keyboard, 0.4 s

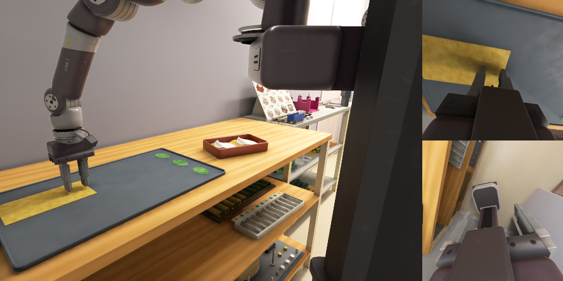R 446 97 735, 0 100 0, 100 0 -5, 94. L -357 310 616, 1 100 0, 67 0 74, 32. Base. Camera 1195, 0 29 96, 100 -2 0

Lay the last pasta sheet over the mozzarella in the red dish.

L> f8
